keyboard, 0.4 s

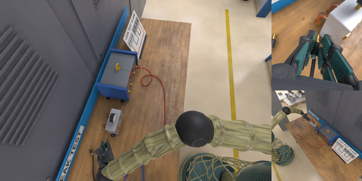R -240 942 98, -23 70 68, 95 1 31, 17. Base. Camera 1066, -5 89 45, 100 6 0

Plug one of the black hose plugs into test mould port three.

> d101 r18 w32 e11 x16
